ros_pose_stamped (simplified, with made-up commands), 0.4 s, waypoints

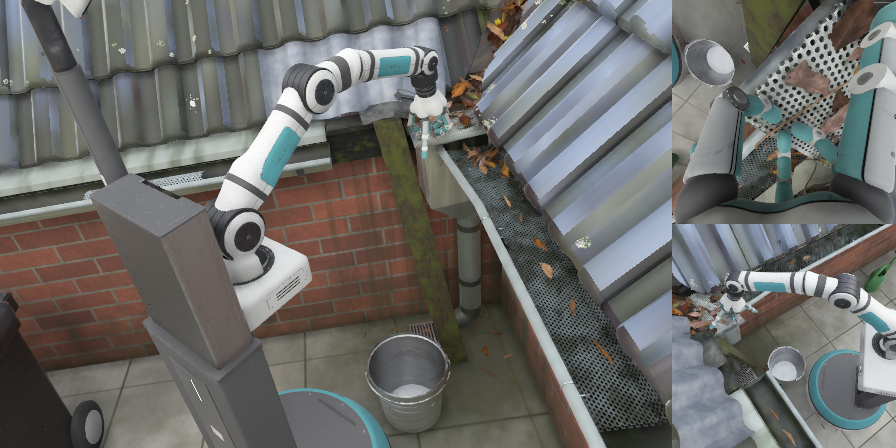R 802 -19 983, 21 7 -98, 64 -76 8, 20, tips 0 -18 133, 111 -36 131, 11 14 132, -10 15 133, -111 -36 131. Camera -423 -885 1756, 54 61 -58, 66 -74 -16
pose: {position: {x: 0.8018, y: -0.0194, z: 0.9834}, orientation: {x: 0.932, y: 0.346, z: 0.111, w: 0.003}}
gripper: {position: 0.0196}
thumb: {thumb_x: 0.0000, thumb_y: -0.0180, thumb_z: 0.1330}
index: {index_x: 0.1111, index_y: -0.0359, index_z: 0.1309}
middle: {middle_x: 0.0106, middle_y: 0.0142, middle_z: 0.1324}
ring: {ring_x: -0.0101, ring_y: 0.0146, ring_z: 0.1326}
little: {little_x: -0.1111, little_y: -0.0361, little_z: 0.1309}

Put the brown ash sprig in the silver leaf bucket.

pose: {position: {x: 0.8021, y: -0.0194, z: 0.9832}, orientation: {x: 0.933, y: 0.342, z: 0.110, w: 0.004}}
gripper: {position: 0.0145}
thumb: {thumb_x: 0.0000, thumb_y: -0.0140, thumb_z: 0.1330}
index: {index_x: 0.1133, index_y: -0.0366, index_z: 0.1286}
middle: {middle_x: 0.0086, middle_y: 0.0117, middle_z: 0.1324}
ring: {ring_x: -0.0081, ring_y: 0.0116, ring_z: 0.1326}
little: {little_x: -0.1134, little_y: -0.0367, little_z: 0.1285}
